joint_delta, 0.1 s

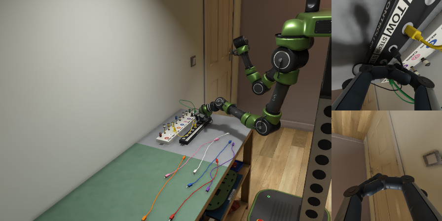R joints 15 29 125 -68 -111 -81, 539 -508 1213, 57 -63 -53, 78 62 9, 0, tips 0 -17 145, 12 -21 97, -12 20 147. L joints -27 7 92 -40 -43 -107, 633 -10 847, 48 -30 -82, 85 40 35, 4, tips 0 22 143, 12 21 97, -12 -19 142. Torso joints 615. Base. Camera -52 1500 1624, 50 -78 -39, -85 -52 -7

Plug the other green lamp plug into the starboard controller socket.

Rt500500500i500500500m500500499 L500500500500501500497t500496502i500500501m500500503 B500500500
